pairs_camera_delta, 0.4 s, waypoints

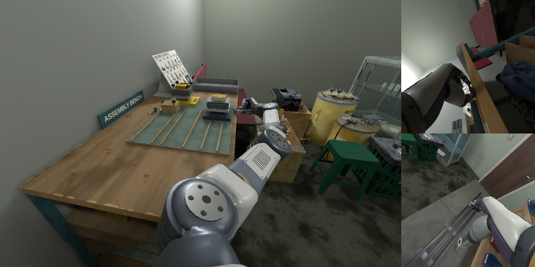R 570 250 130, 0 85 52, 99 -6 10, 96, tips 15 -12 123, 21 106 124, 4 106 125, -13 107 122, -28 104 102. L 211 -136 945, -84 -1 55, -49 47 -73, 11, tips 15 -29 124, 16 -65 125, 6 -44 74, -10 -41 66, -22 -40 59. Base. Head 83 31. Camera 391, 0 -85 -52

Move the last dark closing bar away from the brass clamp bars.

R: position x=+0 y=+0 z=+0 | L: position x=-1 y=-1 z=+0 grip=-6 thumb thumb_x=+0 thumb_y=-5 thumb_z=+0 index index_x=+0 index_y=+4 index_z=+0 middle middle_x=+0 middle_y=+0 middle_z=+0 ring ring_x=+0 ring_y=+0 ring_z=+0 little little_x=+1 little_y=+0 little_z=+0 | base forward=+0 left=+0 turn_left=+0.0
